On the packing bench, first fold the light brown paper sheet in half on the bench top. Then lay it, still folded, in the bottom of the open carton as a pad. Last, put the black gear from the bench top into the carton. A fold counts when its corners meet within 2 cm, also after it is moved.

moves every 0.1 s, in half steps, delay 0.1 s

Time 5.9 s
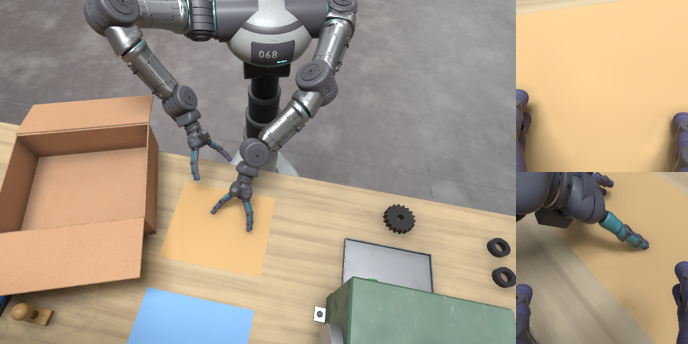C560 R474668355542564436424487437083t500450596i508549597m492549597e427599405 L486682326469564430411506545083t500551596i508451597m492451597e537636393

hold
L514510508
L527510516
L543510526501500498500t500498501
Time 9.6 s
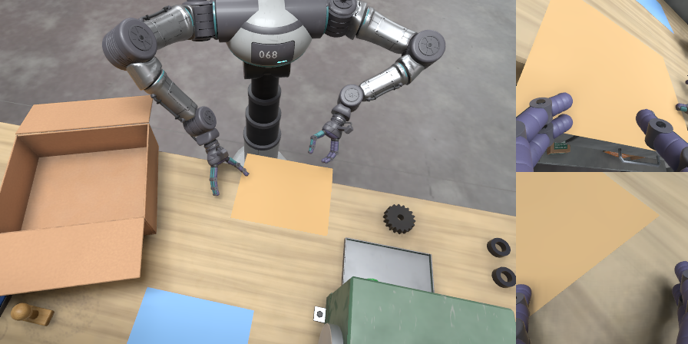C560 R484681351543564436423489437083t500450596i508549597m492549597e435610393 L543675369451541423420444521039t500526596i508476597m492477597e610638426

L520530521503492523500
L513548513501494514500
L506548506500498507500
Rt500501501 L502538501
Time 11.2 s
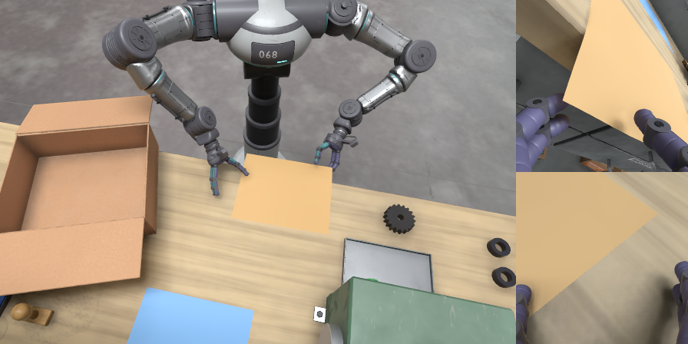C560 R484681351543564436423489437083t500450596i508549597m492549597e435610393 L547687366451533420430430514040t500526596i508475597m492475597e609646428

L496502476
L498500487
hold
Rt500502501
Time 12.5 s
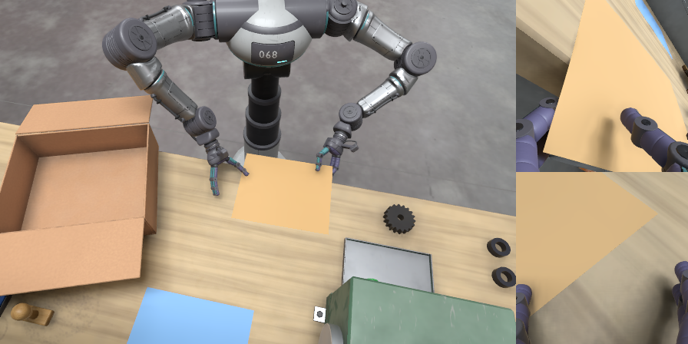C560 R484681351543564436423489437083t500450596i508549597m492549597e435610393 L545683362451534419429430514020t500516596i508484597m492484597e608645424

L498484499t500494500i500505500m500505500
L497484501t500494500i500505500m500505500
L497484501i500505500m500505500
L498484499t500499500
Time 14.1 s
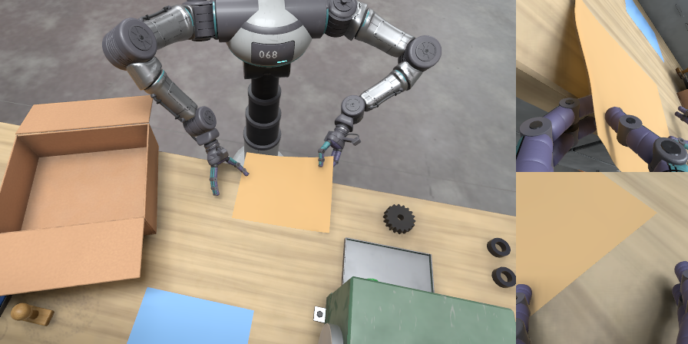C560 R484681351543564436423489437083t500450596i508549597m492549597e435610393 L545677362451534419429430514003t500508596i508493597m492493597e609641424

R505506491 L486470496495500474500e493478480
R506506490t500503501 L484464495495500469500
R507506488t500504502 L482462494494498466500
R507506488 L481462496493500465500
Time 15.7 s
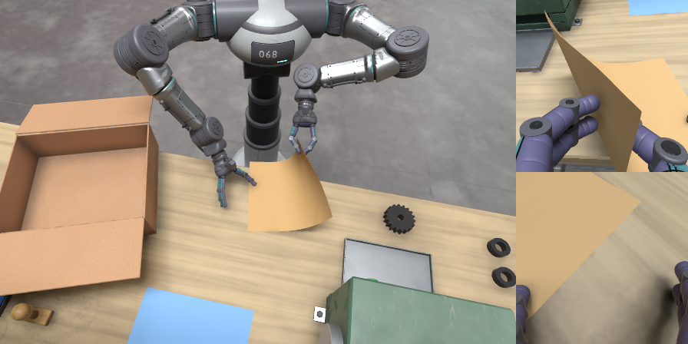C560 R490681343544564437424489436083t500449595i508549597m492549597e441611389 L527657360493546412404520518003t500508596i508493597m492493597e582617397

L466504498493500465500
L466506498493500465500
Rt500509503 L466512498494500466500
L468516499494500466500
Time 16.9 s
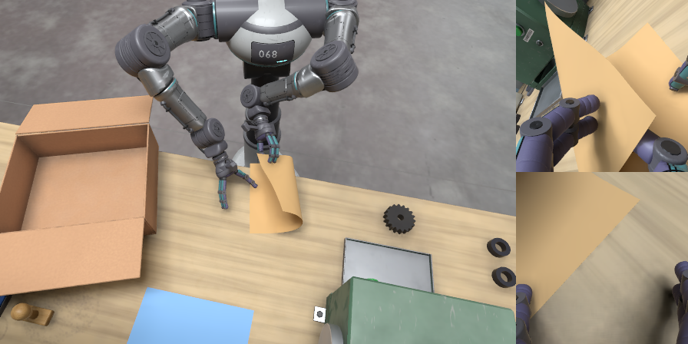C560 R490681342544564437424489436083t500450596i508549597m492549597e442611389 L509669360521528406442581511003t500508596i508493597m492493597e542623391

Rt500508502
hold
Rt500507502 L500502500
L495512504
L489522507499502502500
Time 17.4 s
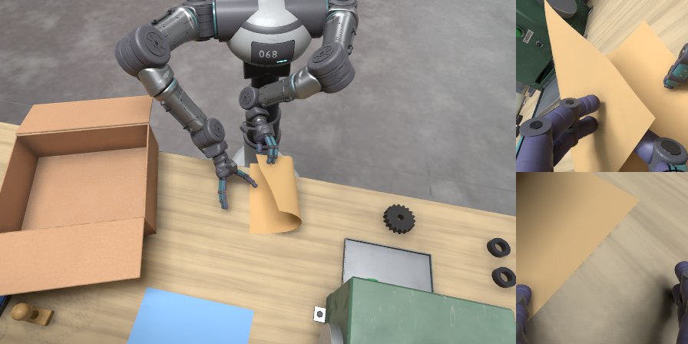C560 R490681342544564437424489436083t500450596i508549597m492549597e442611389 L508670360521528406442581511003t500508596i508493597m492493597e542623391

L483528509501504503500
Rt500508503 L482532510501506503500
L488530509
L495526504
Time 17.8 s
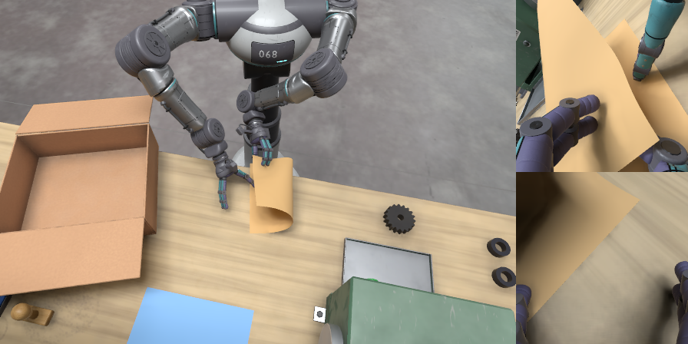C560 R490681342544564437424489436083t500450596i508549597m492549597e442611389 L505676363517528406441580513003t500508596i508493597m492493597e539627392

L500524500
L500520500
L500512500
Rt500508503
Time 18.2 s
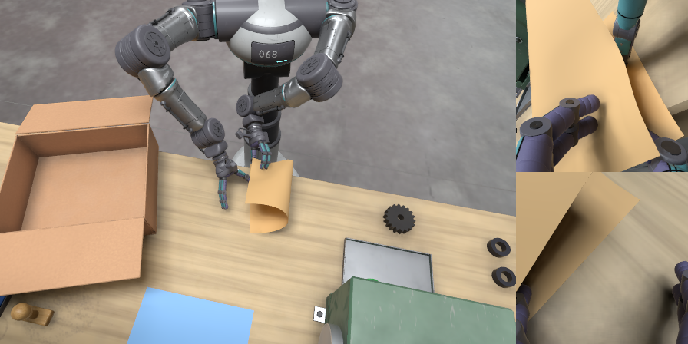C560 R490681342544564437424489436083t500450596i508549597m492549597e442611389 L505681363517528406441580513003t500508596i508493597m492493597e537632393

hold
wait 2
R495494497
R485480498
R468464499t500502501
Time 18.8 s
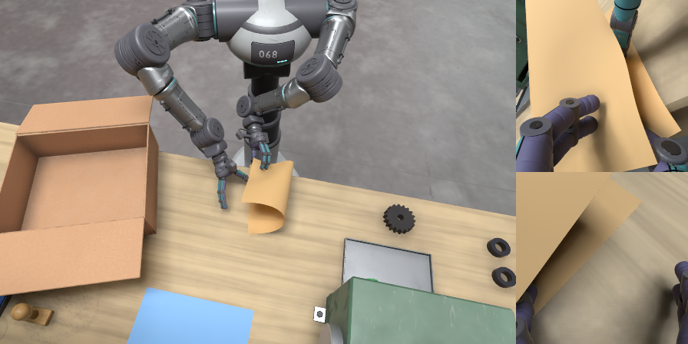C560 R489680342543564437424488436082t500456598i508549597m492549597e441610390 L505681363517528406441580513003t500508596i508493597m492493597e537632393

R455452501t500495499 L500498500
R467440501t500494498
R493432500
R525442501
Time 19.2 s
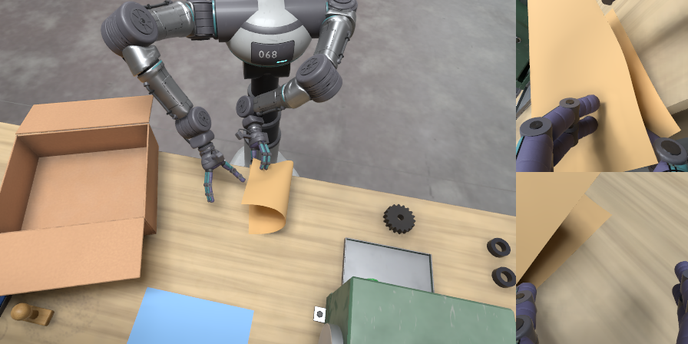C560 R483668342542564436424487436083t500451597i508549597m492549597e437600397 L505681363517528406441580513003t500508596i508493597m492493597e537632392

R548466501t500499499
R551500500
R540530499
R521546496
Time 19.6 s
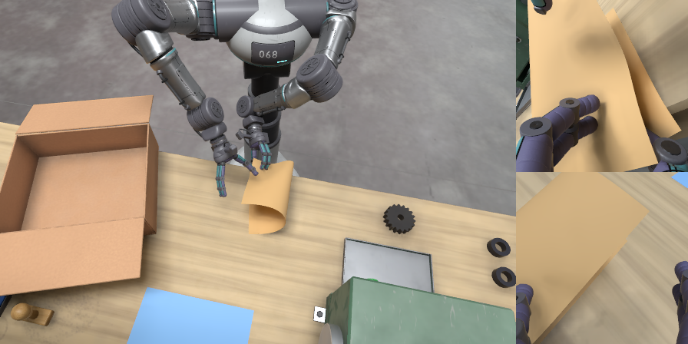C560 R492667342542564436424487436083t500450596i508549597m492549597e446598394 L505681363517528406441580513003t500508596i508493597m492493597e537632392

R506550494
R500552493
R500550493
R500544496
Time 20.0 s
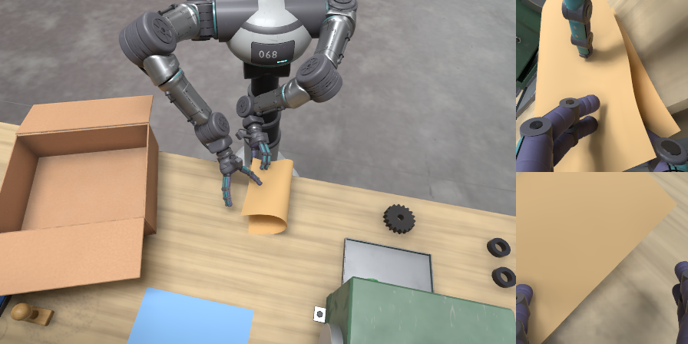C560 R493676340542564436424487436083t500450596i508549597m492549597e446605390 L505681363517528406441580513003t500508596i508493597m492493597e537632392

R500536496
R499520497
hold
hold
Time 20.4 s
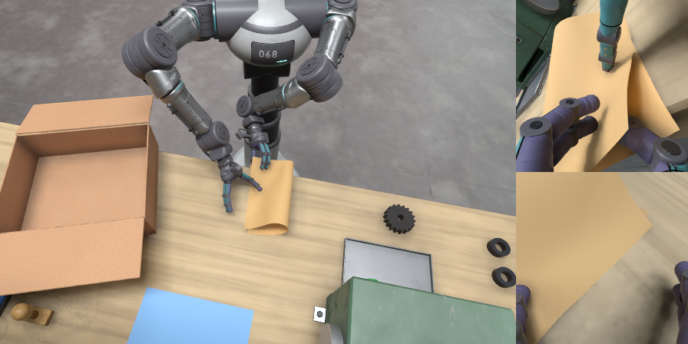C560 R493681340543564436424488437083t500449595i508549597m492549597e445611388 L505681363517528406441580513003t500508596i508493597m492493597e537632392

hold
L499494497t500502500i500498500m500498500
Rt500502501 L499488497t500505500i500495500m500495500
L500486496t500509500i500491500m500491500
L500486496t500511500i500489500m500489500
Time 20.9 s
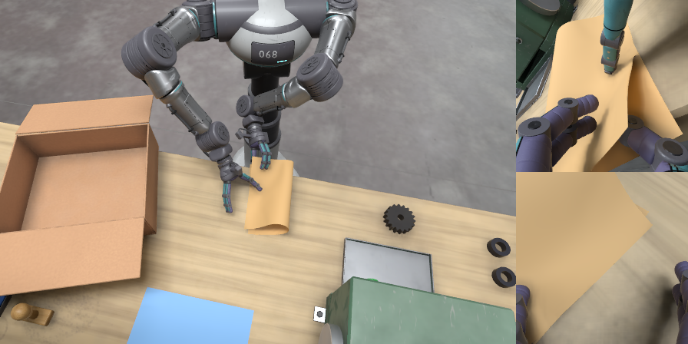C560 R493681340543564436424488437083t500449595i508549597m492549597e445612388 L505680362517528406441580513007t500509596i508491597m492491596e537631392

Rt500502502 L500488496t500511500i500488500m500488500
L501490498t500511500i500488500m500488500
Rt500503501 L500490500t500511500i500488500m500488500
Rt500503501 L500490500t500512500i500488500m500488500
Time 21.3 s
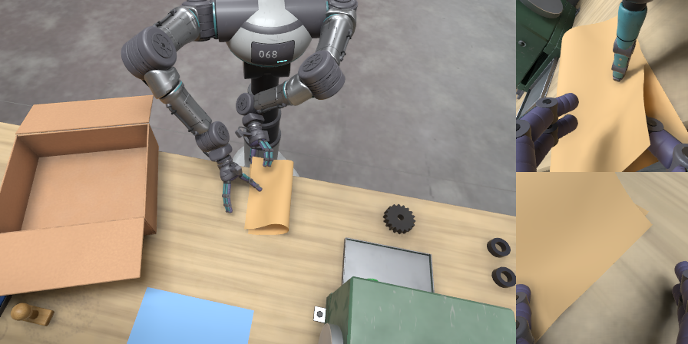C560 R493681340543564436424488437083t500449596i508549597m492549597e445612388 L505677362517528406441580513036t500524596i508477597m492477597e538628392

L500492500t500512500i500488500m500488500
L500492500t500512500i500488500m500488500
L500492512t500512500i500488500m500488500
Rt500503501 L500492528t500510500i500488500m500488500
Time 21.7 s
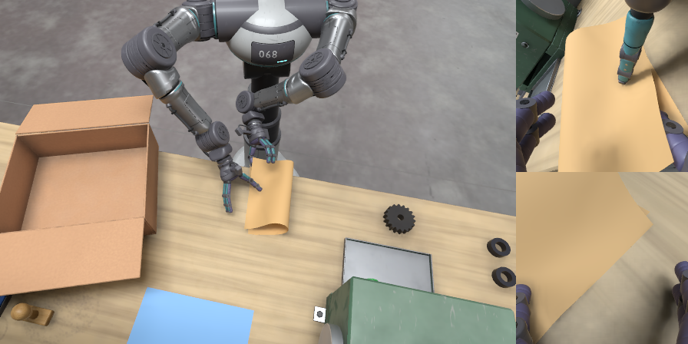C560 R493681340543564436424488437083t500449596i508549597m492549597e445612388 L505675362517528406441580513064t500538597i508462597m492462597e538627392

L500494542t500512499i500490500m500490500
L503490546502500501500t500512498
L508478542505500508500t500505499
Rt500504501 L515468533509500517500
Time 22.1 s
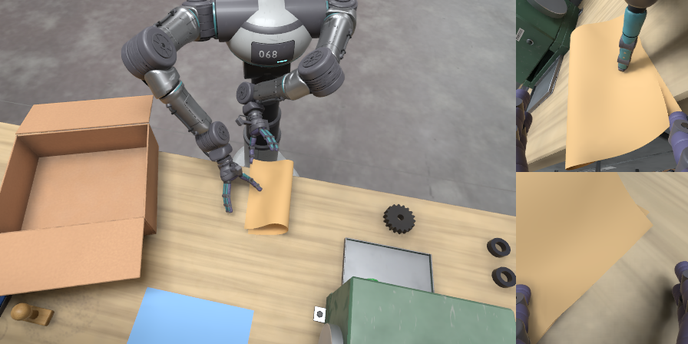C560 R493681340543564436424488437083t500449596i508549597m492549597e445612388 L505674370517528406441580513083t500550596i508451597m492451597e537627392

L521462520513498522500
L515474506509498517500t500499500
Rt500504502
R500506500
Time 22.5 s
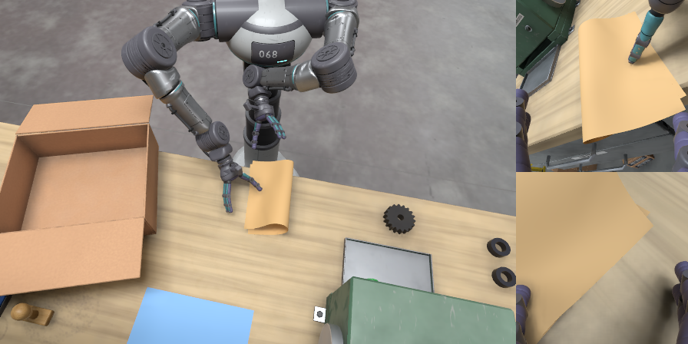C560 R493681340543564436424488436083t500449595i508549597m492549597e445612388 L508667374514537408431570518083t500550596i508450597m492450597e544622391

hold
hold
L504494489504500505500e512484500
Rt500504502 L508488479507502511500e526468499
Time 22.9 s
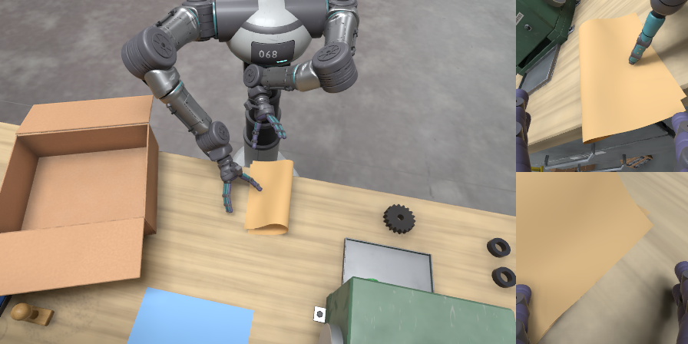C560 R493681340543564436424488436083t500450596i508549597m492549597e445612388 L508667374513537408431570518083t500550596i508450597m492450597e544622391

Rt500505502 L514480464512502519500e543456502
L520476451514502523500e567464501
L525478443517504526500e582478503
L530488434518504529500
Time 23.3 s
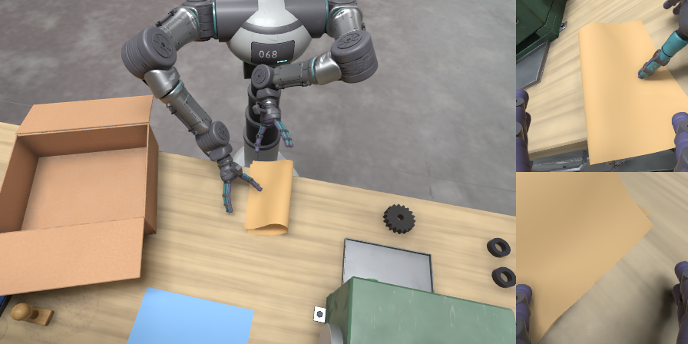C560 R493681340543564436424488436083t500450596i508549597m492549597e445612388 L512663364504548413421555526083t500550596i508450597m492450597e558614391

L534500427518504529500
L536510424517504526500
L537516422517502526500
L537516422517502526500
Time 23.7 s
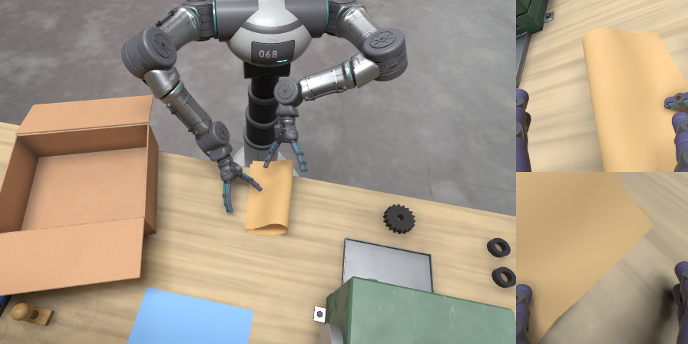C560 R493681340543564436424488436083t500450596i508549597m492549597e445612388 L520664348492559420412534534083t500550596i508450597m492450597e573616394

L539516423517504526500
L540520429515504525500
L539532451509502517500
L534546474505502508500
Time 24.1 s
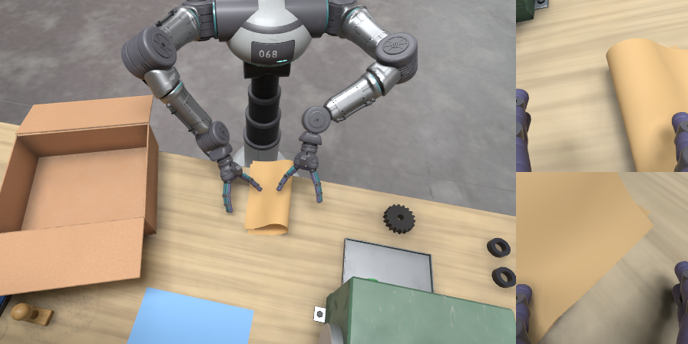C560 R493681340543564436424488436083t500450596i508549597m492549597e445612388 L528669335480564426409515538083t500550596i508450597m492450597e579621395

L529552490
L524552496
L515546498e509538501
L508536498
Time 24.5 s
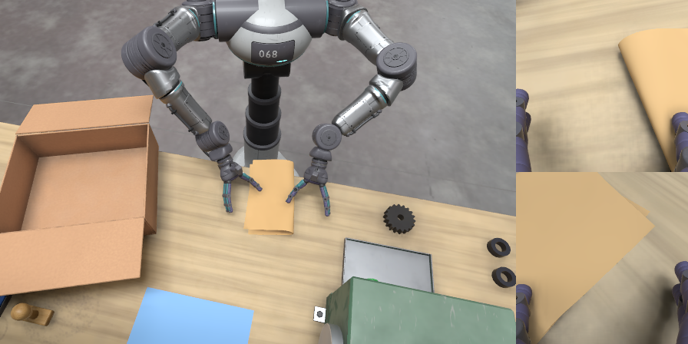C560 R493681340543564436424488436083t500450596i508549597m492549597e445612388 L533680333479565427409514539083t500550596i508450597m492450597e581628395

L504520500
hold
R500498500 L500508500501500498500t500498501
R499490497
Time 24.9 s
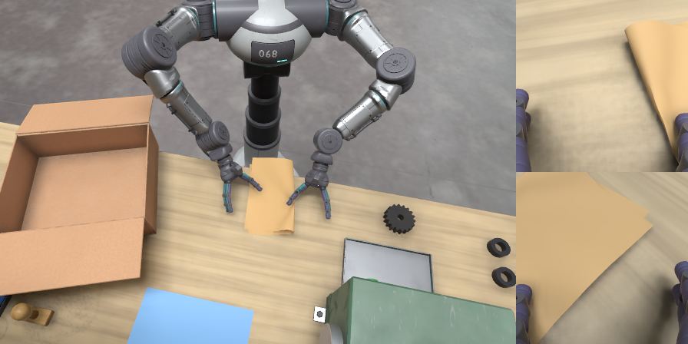C560 R493681340543564436424488436083t500450596i508549597m492549597e445612388 L534682333478564427408512538083t500552595i508450597m492450597e582630396

R497490489 Lt500497502
R495496485t500498500
R496508488t500497499 L499508502t500496502
R499514495t500497499
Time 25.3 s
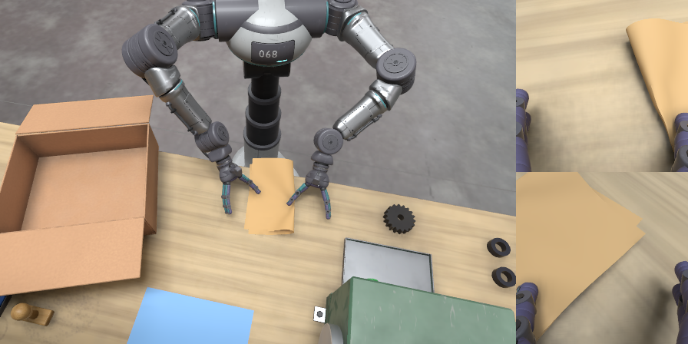C560 R492680338542564436424487436083t500452597i508549597m492549597e446610388 L534682333478564427408512538083t500552596i508450597m492450597e582630396

R500512500t500498499
Rt500499499 Lt500496502
hold
hold
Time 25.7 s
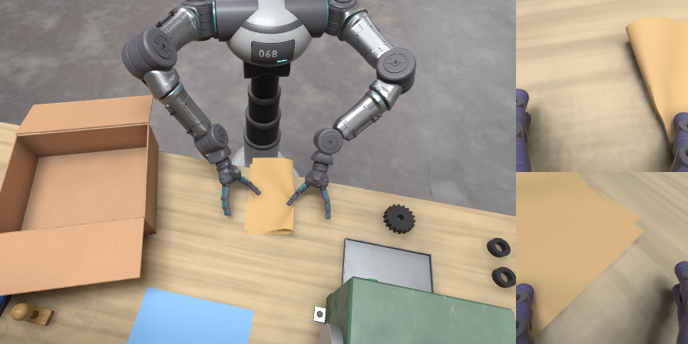C560 R492681337543564436424488437083t500451596i508549597m492549597e445612387 L534682333477564427408511538083t500551596i508450597m492450597e582630396

Lt500495501
Rt500499499 L498508496
L496508488
L491508483
Rt500498500 L489506479t500494502
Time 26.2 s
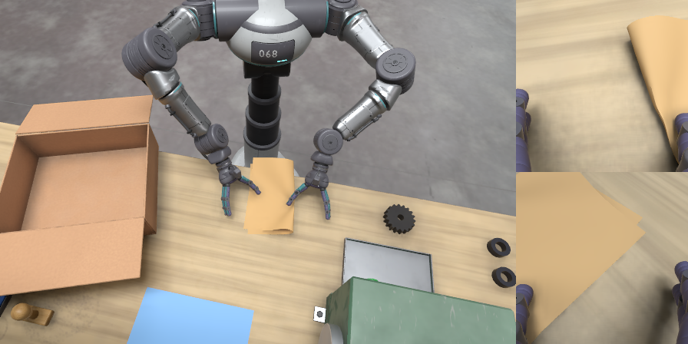C560 R492681338543564436423488437083t500451596i508549597m492549597e445612387 L533682332477564427408511539083t500552595i508450597m492450597e580630395

R500502500 L489500484t500493503
R500496500 L491490492
R502488501 L488472497
R502482501 L484448500
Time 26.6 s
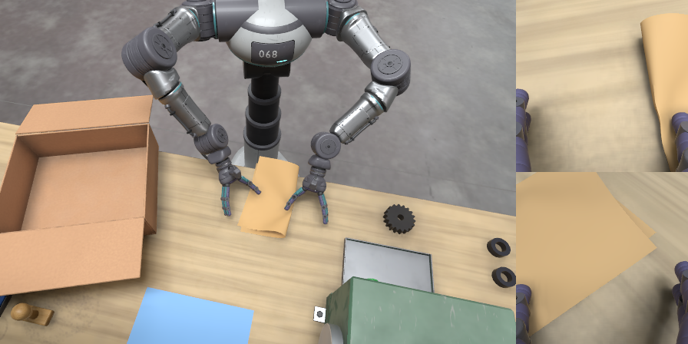C560 R492681337543564436424488437083t500449596i508549597m492549597e445612388 L531681330478565427409512539083t500548596i508450597m492450597e578629394

R500486500t500501500 L480448483t500502500
R500494500 L478468454t500504499
L482490436
L491508437t500502499
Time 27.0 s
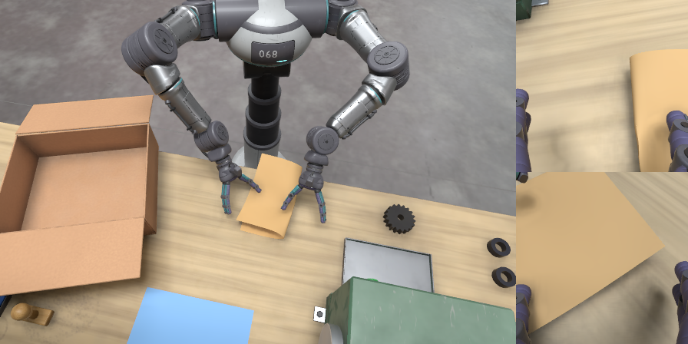C560 R492679337542564436424487436083t500450596i508549597m492549597e446609388 L527672323479565427409513539083t500548597i508450597m492450597e570623392

L500526453
L509540477
L511544493
L508538498
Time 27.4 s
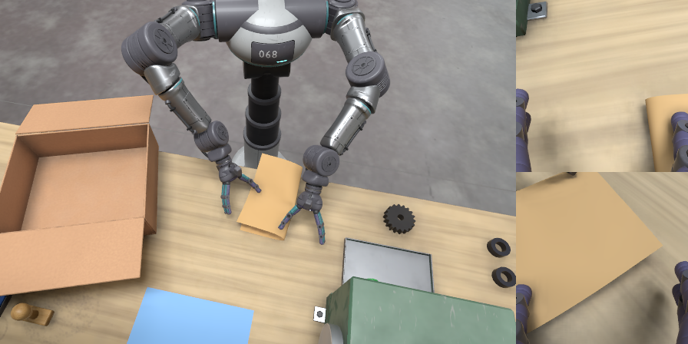C560 R492679337542564436424487436083t500450596i508549597m492549597e446609388 L527677315478565427409513539083t500550596i508450597m492450597e564628390

L505524499
L503510499
L502510501
hold
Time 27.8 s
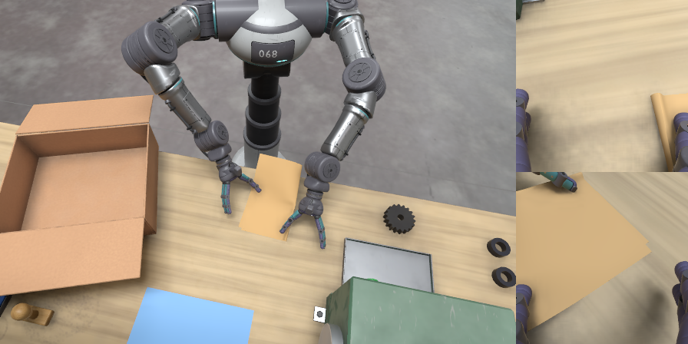C560 R492678338542564436424487436083t500450596i508549597m492549597e446609388 L528682315478564427408512538083t500551596i508450597m492450597e563632390

hold
L496496502t500498501
L492480505
L489456507
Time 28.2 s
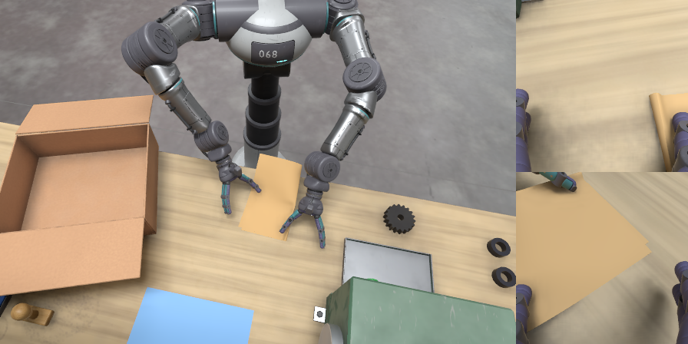C560 R492679337542564436424487436083t500450596i508549597m492549597e446609388 L528681315478565427408512538083t500550596i508450597m492450597e563632390

L490442517
L504456544t500501500e546462509
L520480568
L527492579
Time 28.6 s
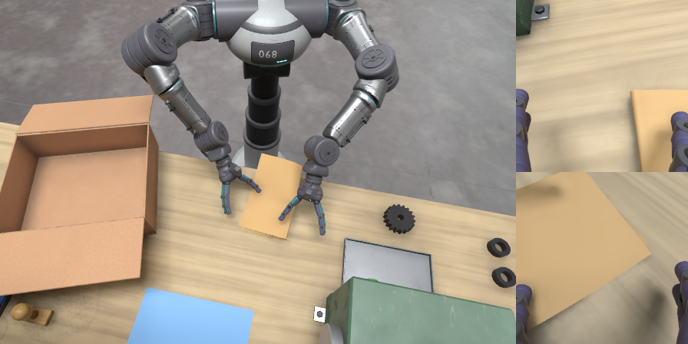C560 R492679337542564436424487436083t500450596i508549597m492549597e446609388 L528672323479565427409513538083t500550596i508450597m492450597e573623392

L527498579
L528506575
L529516564
L526534539
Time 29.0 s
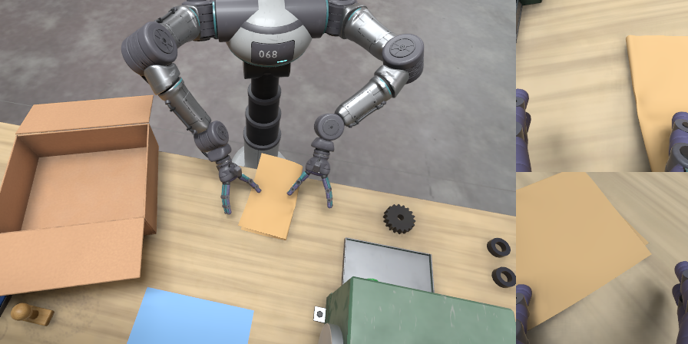C560 R492679337542564436424487436083t500450596i508549597m492549597e446609388 L534673339479564427409513538083t500550596i508450597m492450597e586622398

L519548511
L510546499
L507534497
L503518499
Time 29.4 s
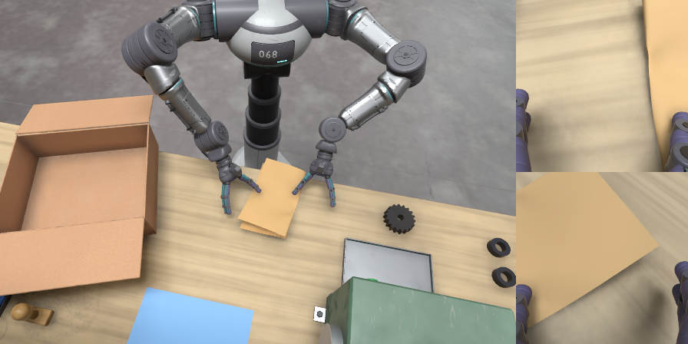C560 R492679337542564436424487436083t500450596i508549597m492549597e446609388 L537681340478564427409513538083t500551596i508450597m492450597e587627399

L502506501t500499500
L497494501
L492478505t500498500
L487454513e504472505
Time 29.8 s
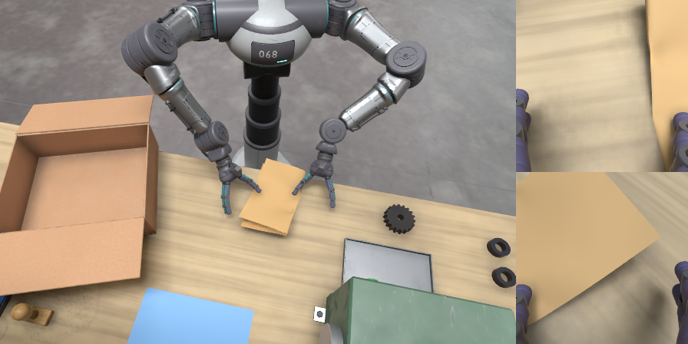C560 R492679337542564436424487436083t500450596i508549597m492549597e446609388 L537680340478565427409513538083t500550596i508450597m492450597e587626399

L489442526e510464511
L505460550t500501500e529478522
L520492563
L524528545
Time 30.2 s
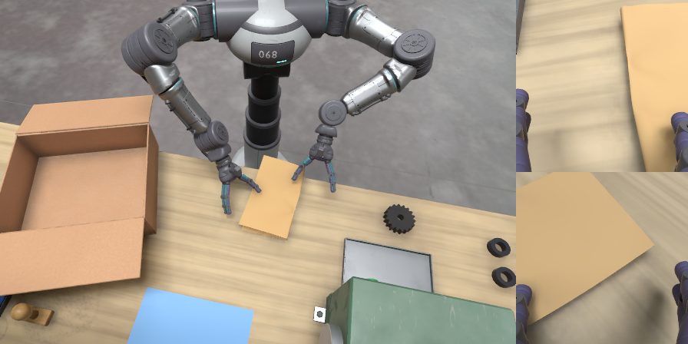C560 R492678337542564436424487436083t500450596i508549597m492549597e446609388 L537672348479565427409513538083t500550596i508450597m492450597e590622401

L523550516
L516548500
R499496502 L508538498
R499486502 L503520499
